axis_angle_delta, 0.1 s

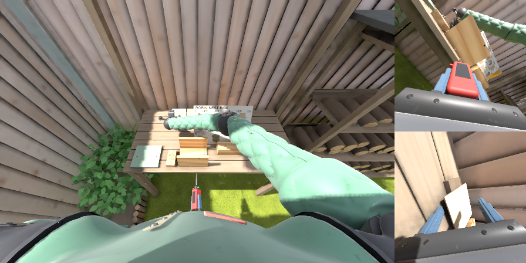R 958 212 813, 88 2 -47, 47 1 88, 80. L 308 8 769, 100 1 1, 0 -71 71, 42. Base. Head 0 52. Camera 137 4 1644, 61 0 -79, 0 -100 0

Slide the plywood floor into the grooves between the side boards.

right position: 1.3 0.1 0.0; rotation: 0.37 0.80 0.48 0.1
left position: 0.0 0.0 0.0; rotation: 0.35 -0.94 -0.04 0.1; gripper: 3.2
base: 0.0 0.0 0.0
